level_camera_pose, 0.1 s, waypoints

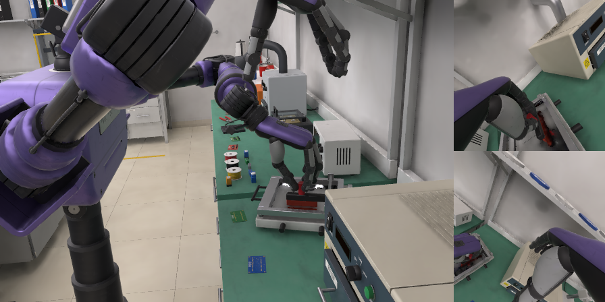R 141 144 962, 0 100 0, 100 0 5, 168, tips 26 -19 216, 37 182 218, 7 183 219, -22 184 213, -49 181 180. L 200 554 1219, 17 98 -4, -95 17 26, 7, tips 26 -63 216, 38 -97 220, 6 -97 220, -22 -92 213, -48 -95 191. Camera 1538, -2 33 94, 100 7 0
R535536491500600500600500505168t500500500i500500500m500500500r500500500l500500500 L550639555517598496405517526007t500500500i500500500m500500500r500500500l500500500

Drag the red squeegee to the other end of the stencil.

L549639549517598495405518527000t501495499i499503499m500501499
